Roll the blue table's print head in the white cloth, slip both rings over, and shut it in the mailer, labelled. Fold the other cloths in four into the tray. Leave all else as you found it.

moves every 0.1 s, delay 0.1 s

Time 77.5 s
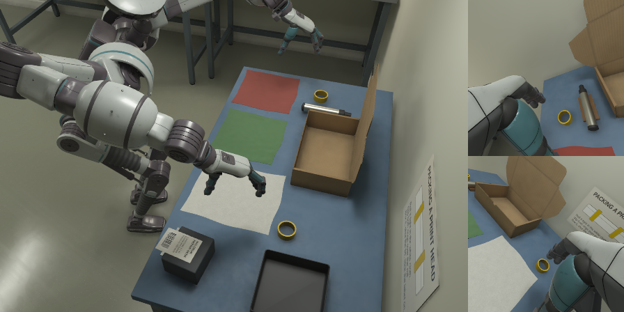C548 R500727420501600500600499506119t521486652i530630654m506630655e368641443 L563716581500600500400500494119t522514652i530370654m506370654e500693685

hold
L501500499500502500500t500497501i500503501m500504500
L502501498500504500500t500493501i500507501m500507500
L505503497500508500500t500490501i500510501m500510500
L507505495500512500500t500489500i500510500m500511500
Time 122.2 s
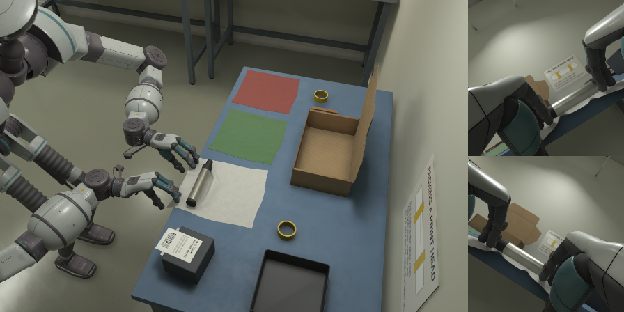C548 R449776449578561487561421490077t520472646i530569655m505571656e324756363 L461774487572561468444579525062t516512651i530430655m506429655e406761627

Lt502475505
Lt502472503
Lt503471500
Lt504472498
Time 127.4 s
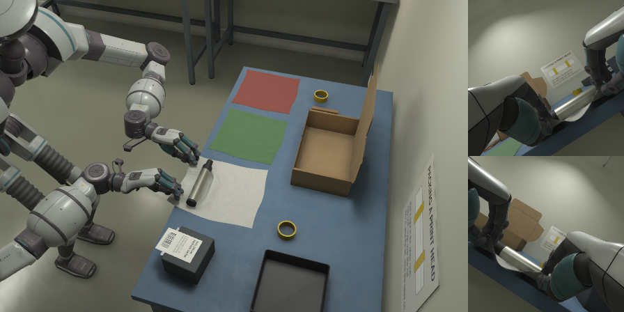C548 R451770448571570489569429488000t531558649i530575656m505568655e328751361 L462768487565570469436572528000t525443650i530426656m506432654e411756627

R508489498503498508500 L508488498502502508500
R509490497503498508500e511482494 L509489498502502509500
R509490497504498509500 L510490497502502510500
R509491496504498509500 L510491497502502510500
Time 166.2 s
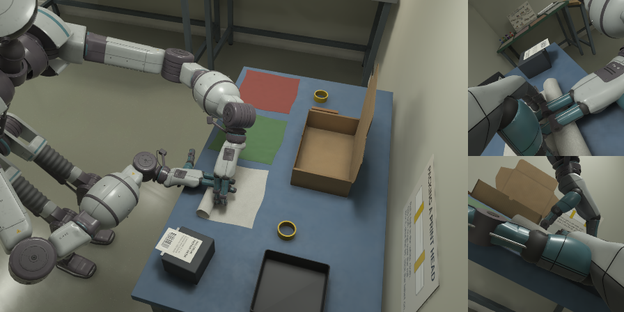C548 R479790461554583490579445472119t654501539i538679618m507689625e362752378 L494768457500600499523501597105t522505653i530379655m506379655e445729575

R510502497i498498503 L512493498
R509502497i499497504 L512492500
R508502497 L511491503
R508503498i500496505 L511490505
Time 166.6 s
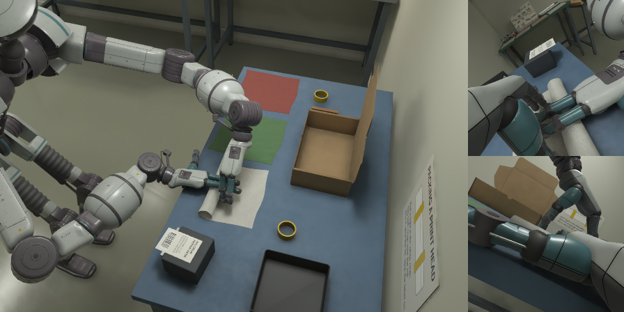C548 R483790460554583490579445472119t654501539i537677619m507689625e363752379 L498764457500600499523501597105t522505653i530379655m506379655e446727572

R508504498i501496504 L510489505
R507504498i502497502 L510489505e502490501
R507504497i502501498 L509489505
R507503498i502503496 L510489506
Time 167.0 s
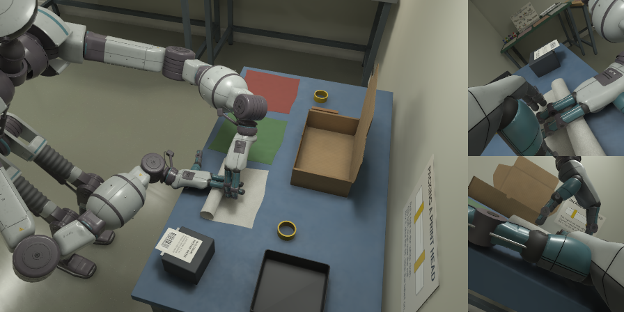C548 R485790459554583490579445472119t654501539i539675621m507689625e364752379 L502760459500600499523501597105t522505653i530379655m506379655e447724572

R507503498i500502498 L510490506
R507503498i499500500e504497501 L510489506
R507502498 L509489505
R506502498i499499502 L509490505
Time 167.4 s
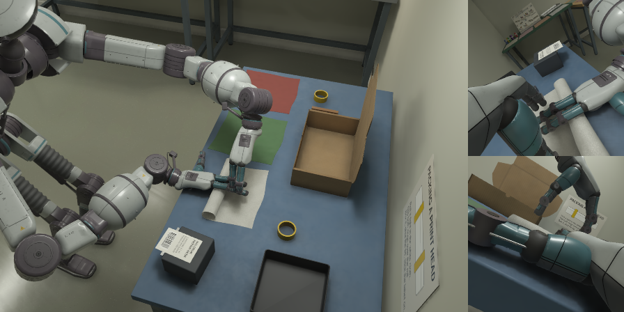C548 R488790458554584490579445472119t654501539i539678618m507689625e366751380 L506755461500600499523501597105t522505653i530379655m506379655e448721571

R505502499 L507492504
R504503499 L505494503
Ri498498502 L503497502
Ri498497503
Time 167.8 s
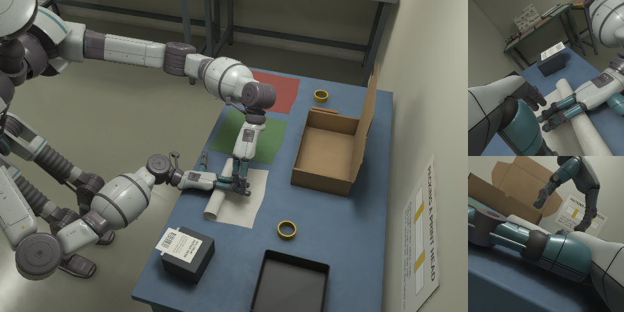C548 R490790458554584490579446472119t654501539i538678619m507689625e366750380 L508753463500600499523501597105t522505653i530379655m506379655e448719571

R500503500i498497503
hold
Ri500500501
Ri501500501 L501500500
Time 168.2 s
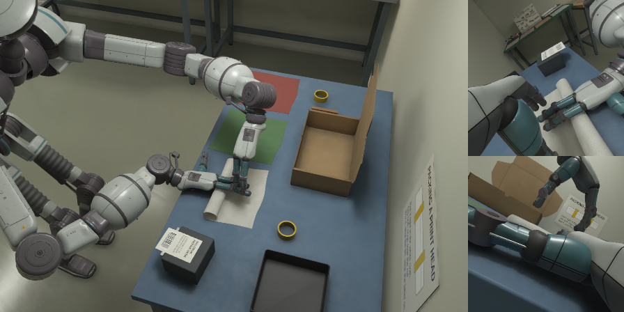C548 R490790458554584490579446472119t654501539i536676621m507689625e366750380 L508753463500600499523501597105t522505653i530379655m506379655e448719571

R500502500i502500500 L503499500500499500500
R500501500i502500500 L505498501500497500500
R499499500i502501499 L508495503500494500500
R499497501i500501499 L511493505500492500500
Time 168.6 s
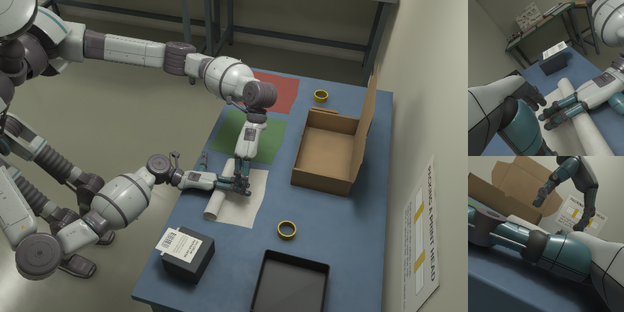C548 R490789457554584490579446472119t654501539i539678619m507689625e366750380 L510752463500600499519501598105t522505653i530379655m506379655e448719571

R498495501i499500500 L514491506499490500500
R499493501 L515491506500490500500
R499492500 L516490506500489500500
R498493501 L515490505500489500500
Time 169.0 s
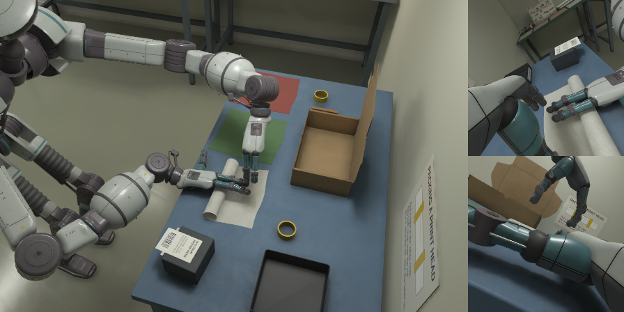C548 R489787458554584490579446472119t654501539i538677619m507689625e366750380 L516748465500600499506501600105t522505653i530379655m506379655e449717573

R493494502e500496497 L516491507500489500500e501491508
R487495504e498497496 L516492508500488500500
R479496506e494500495 L517491508500487499500
R473498508e491503496 L516492508500486499500
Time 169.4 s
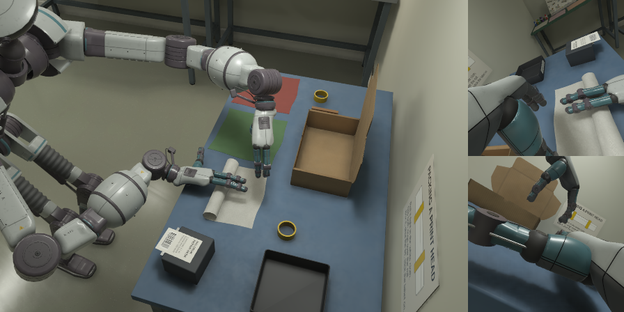C548 R485785459554584490579446472119t654501539i538677619m507689625e365749378 L522744468500600499489501599105t522505653i530379655m506379655e449713575

R469499509e490505496 L516493509500487499500
R470500509e490505497 L515494510500488500500
R476503508e492506498 L513496507500490500500
R484505505e494505499 L509496504500493500500
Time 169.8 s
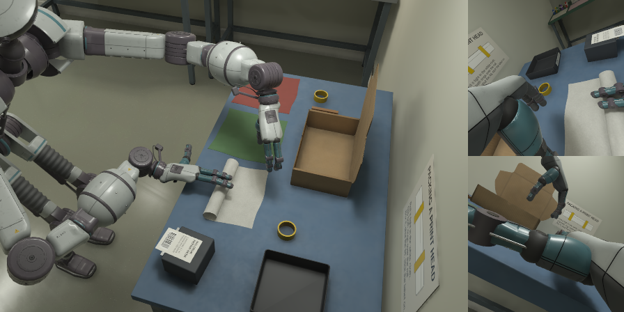C548 R473784463554583490579445472119t654501539i538677619m507689625e361751377 L528742472500600499472501596105t522505653i530379655m506379655e449711578

R490509503e496505500 L504499502
R495509501 L502499501500499499500
R498507501
R499506500
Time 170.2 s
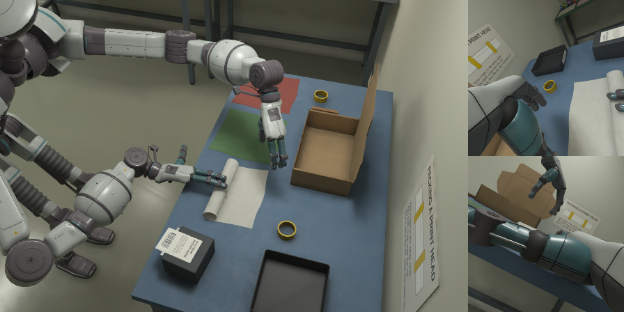C548 R470788463554584490579446472119t654501539i538677619m507689625e360753377 L529741472501600499469501595105t522505653i530379655m506379655e449711578

R500503500
hold
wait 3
R502501500
R505501499
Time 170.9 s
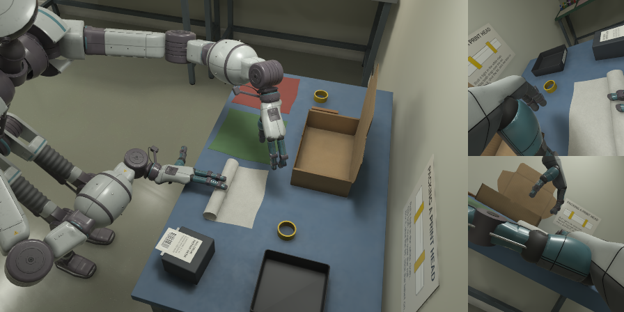C548 R470789463554583490579445472119t654501539i538678618m507689625e359753377 L529741472501600499469501595105t522505653i530379655m506379655e449711578

R509501497
R512501496
R515501495e506495501
R516501495
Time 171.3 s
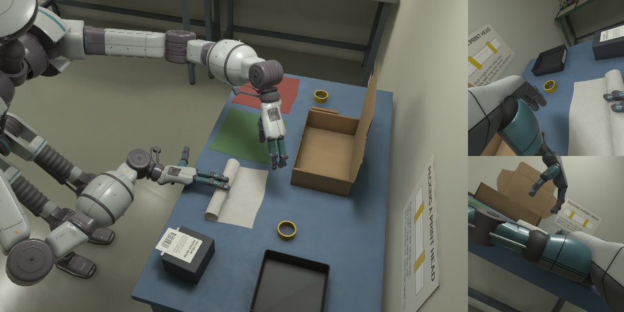C548 R474789462554584490579446472119t654501539i538679618m507689625e361753378 L529741472501600499469501595105t522505653i530379655m506379655e449711578

R517501495
R516502496
R516502496i499498502
R516502495e507496502
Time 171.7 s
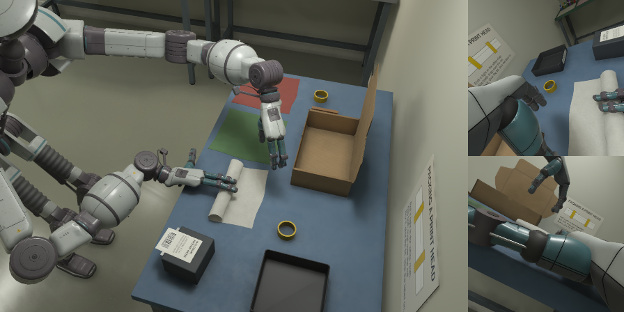C548 R480789460554584490579445472119t654501539i538679618m507689625e363752379 L529741472501600499469501595105t522505653i530379655m506379655e449711578

R516502495
R516502495i500499501
R516501495
R517501495
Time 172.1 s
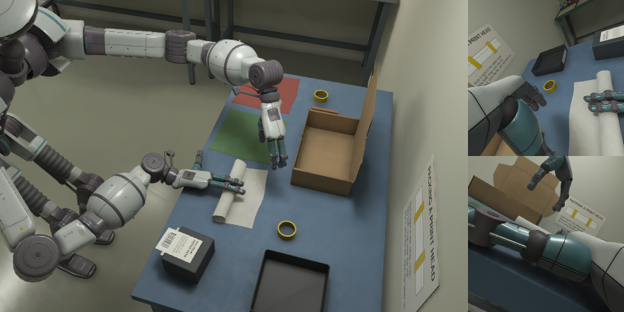C548 R487790458554584490579446472119t654501539i537678618m507689625e366751380 L529741472501600499469501595105t522505653i530379655m506379655e449711578

R517501495
R516501495e507495503
R516501495e508494503
R516501495
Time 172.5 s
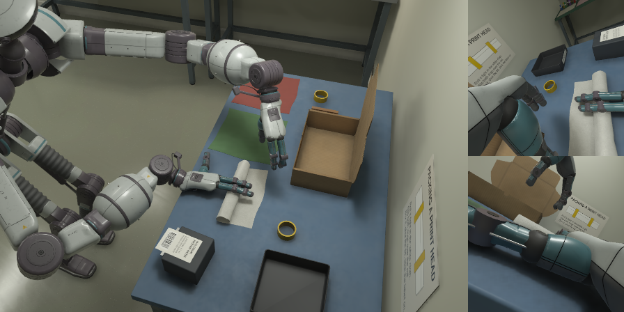C548 R493790456554584490579446472119t654501539i537678619m507689625e368749381 L529741472501600499469501595105t522505653i530379655m506379655e449711578

R516501495
R516501495
R516501495
R516501495
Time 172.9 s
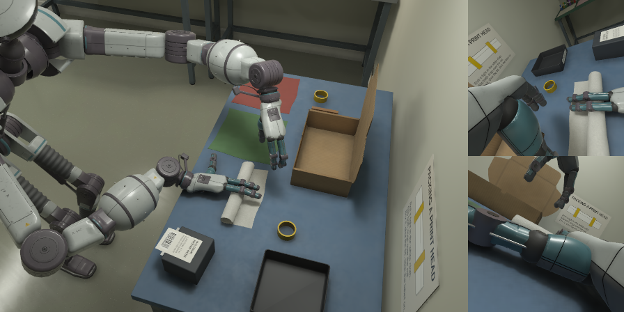C548 R500790454554584490579446472119t654501539i538678619m507689625e371749383 L529741472501600499469501595105t522505653i530379655m506379655e449711578

R516501495e508495504
R517501495
R516501495
R514501496
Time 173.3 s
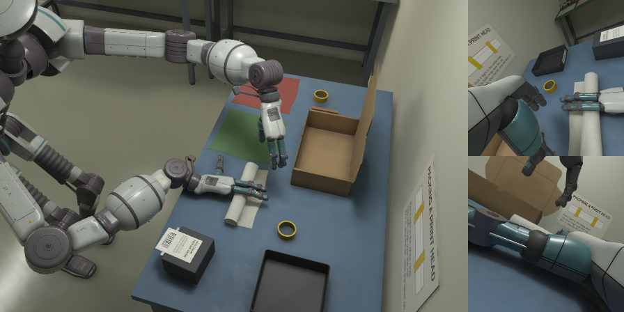C548 R506790453554584490579446472119t654501539i537678619m507689625e374747384 L529741472501600499469501595105t522505653i530379655m506379655e449711578

R511501497
R508502498
hold
hold
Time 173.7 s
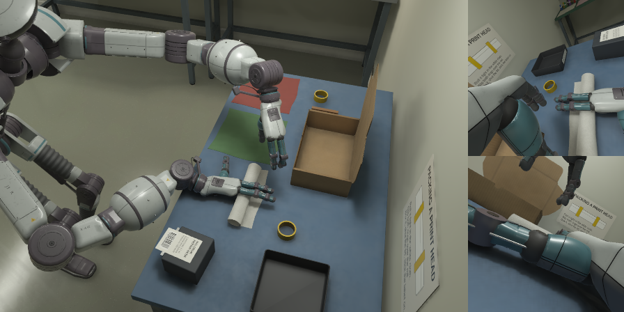C548 R510790451554584490579446472119t654501539i537678619m507689625e375747385 L529741472501600499469501595105t522505653i530379655m506379655e449711578

hold
R500499500
R499497500
R497492500
R494488501e500493495
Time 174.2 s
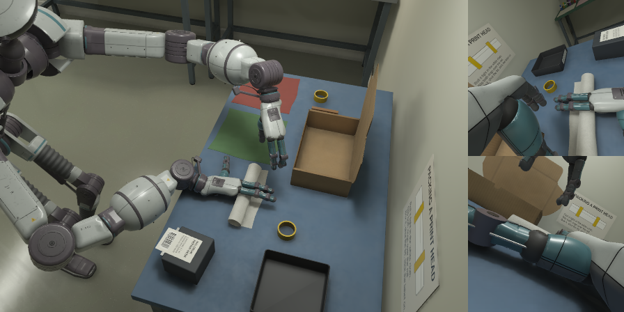C548 R510789451554584490579446472119t654501539i537677619m507689625e375747385 L529741472501600499469501595105t522505653i530379655m506379655e449711578

R489487504e499493494
R483490506e496496493
R476495508e491501492
R472497508e489503492
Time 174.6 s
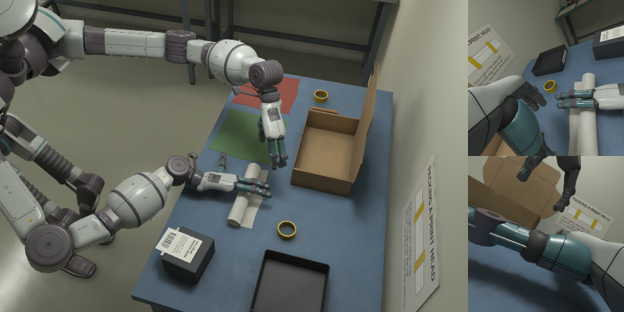C548 R505785453554584490579446472119t654501539i537677619m507689625e373745382 L529741472501600499469501595105t522505653i530379655m506379655e449711578

R470500508e488505493
R472501508e489505494
R479503506e492504496
R486506505
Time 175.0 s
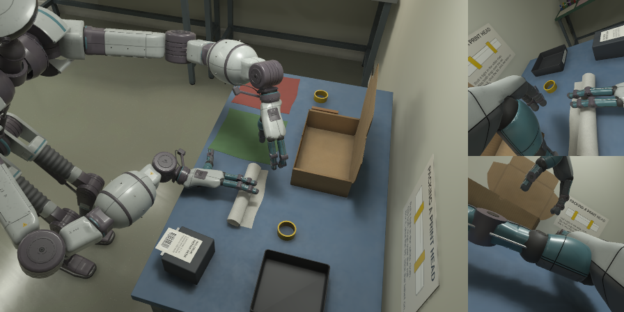C548 R493784456554583490579445472119t654501539i537677619m507689625e368747379 L529741472501600499469501595105t522505653i530379655m506379655e449711578

R492509503
R495510502
R498507501
R499504501
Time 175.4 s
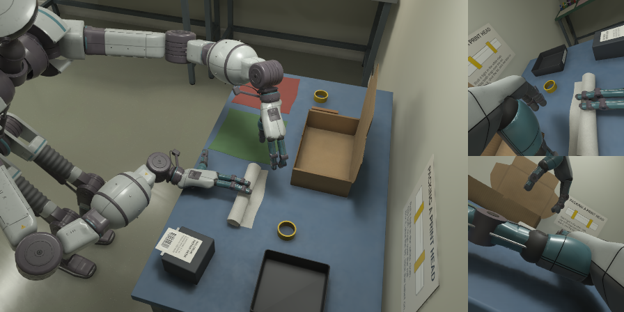C548 R490788457554584490579446472119t654501539i537677619m507689625e367749380 L529741472501600499469501595105t522505653i530379655m506379655e449711578

R500502500
hold
R500501500
hold
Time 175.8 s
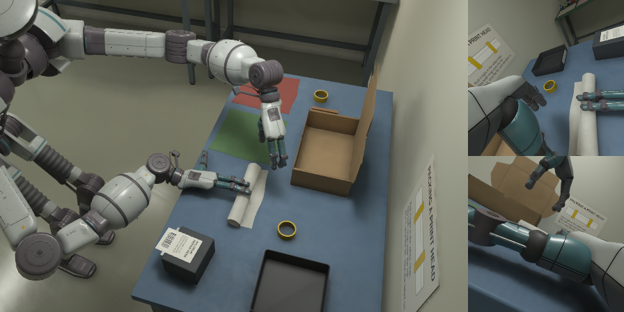C548 R490788457554584490579445472119t654501539i538678619m507689625e367750380 L529741472501600499469501595105t522505653i530379655m506379655e449711578

hold
R502501499
R505501499
R509501498
R512501497
R514501495e507495502
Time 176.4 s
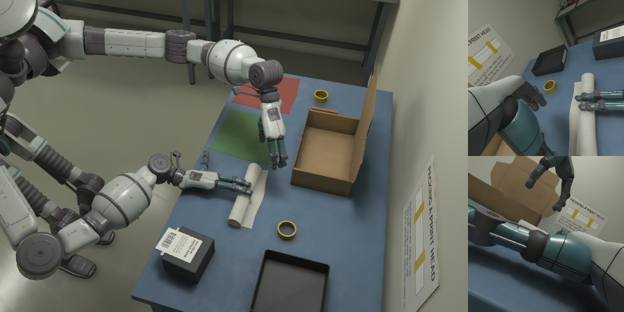C548 R492789457554584490579446472119t654501539i537678619m507689625e368750381 L529741472501600499469501595105t522505653i530379655m506379655e449711578

R515500495
R515501495
R515501495
R515502495
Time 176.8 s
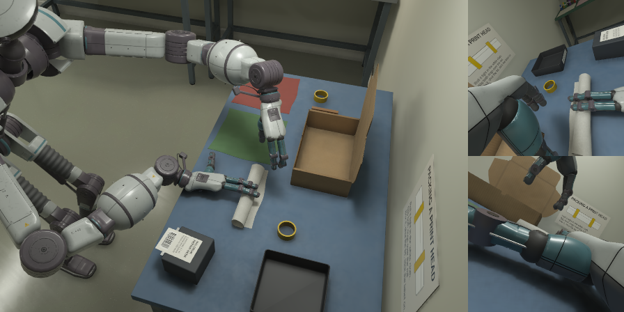C548 R498789455554584490579446472119t654501539i537677619m507689625e370748382 L529741472501600499469501595105t522505653i530379655m506379655e449711578

R516501495
R516502496e507496504
R516501495
R515501495
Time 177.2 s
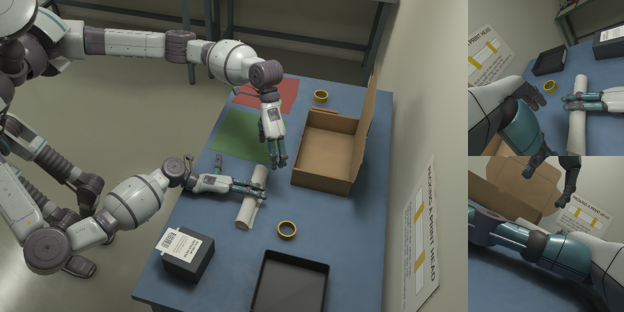C548 R504789453554584490579446472119t654501539i537678619m507689625e373747384 L529741472501600499469501595105t522505653i530379655m506379655e449711578

R515501495
R515501495
R516501496
R516500496e508495505
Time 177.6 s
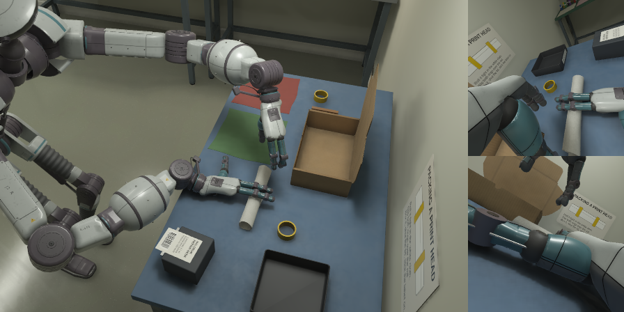C548 R510790451554584490579446472119t654501539i538677619m507689625e375747386 L529741472501600499469501595105t522505653i530379655m506379655e449711578

R516500495
R515500495
R515501495
R515500496
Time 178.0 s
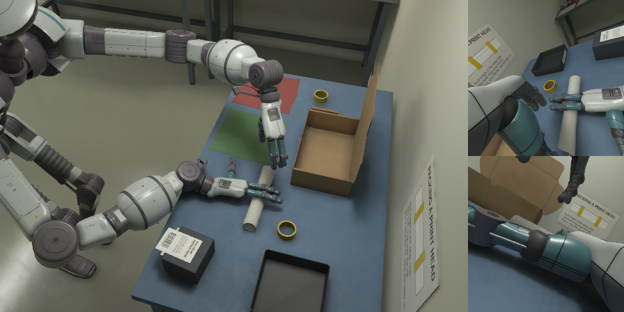C548 R517790449554584490579446472119t654501539i537677619m507689625e378746388 L529741472501600499469501595105t522505653i530379655m506379655e449711578

R515500495
R515500495e508495505
R514500496
R510500497
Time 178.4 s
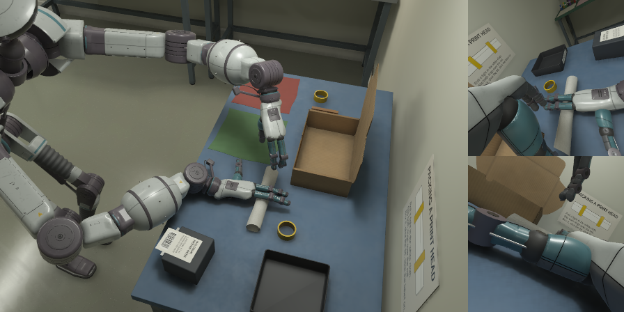C548 R523790447554584490579446472119t654501539i537677619m507689625e381744390 L529741472501600499469501595105t522505653i530379655m506379655e449711578

R506501498
R503501499
hold
hold
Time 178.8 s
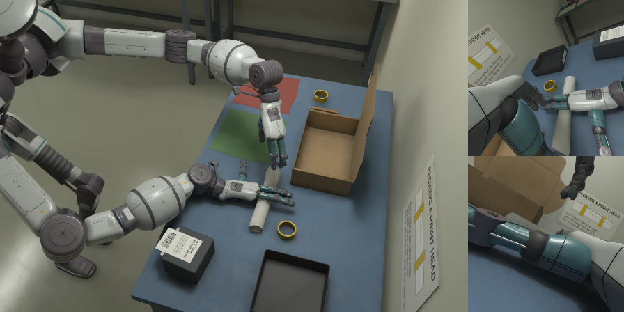C548 R525790447554584490579446472119t654501539i537677619m507689625e382744391 L529741472501600499469501595105t522505653i530379655m506379655e449711578

hold
R500499500499500500500 L499499506500498500500t500496500i500504500m500503500
R500497500 L498497514500496500500t500495500i500505500m500504500
R500494500 L497494527500494500500t500495500i500505500m500504500
R499491501 L496491536499492501500t500495500i500505500m500505500
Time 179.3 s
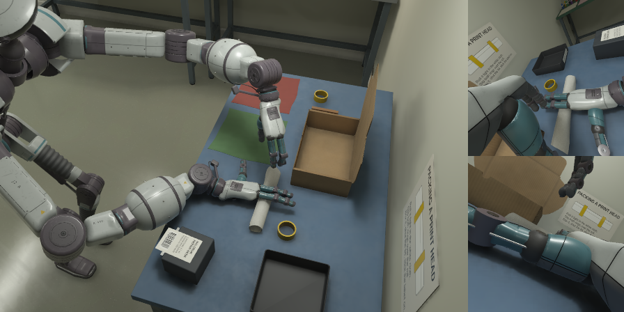C548 R525789447554584490579446472119t654501539i537677619m507689625e382744391 L529741476501600499466501594097t522501653i530384655m506382655e448711584

R499489501 L495490543500490501500t500496500i500504500m500505500
R499489501 L494490546500490501500m500505500
R499489500 L493490546500490500500t500495500i500504500m500501499e488495544
R499489500 L494490547500489500500t500499500i500501500m500501500
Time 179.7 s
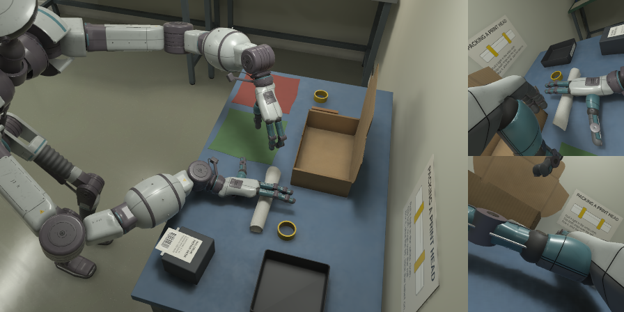C548 R525785447554584490579446472119t654501539i537677619m507689625e382742390 L527737493501600499454501589088t522496653i530388655m506388655e444711601

R499488500e502492496 L494489546501489501500
R499488500500500501500e503490496 L493490546500489501500
R500486500500500503500 L493491546500488501500i500499500
R502482500500500505500 L492494547500487501500
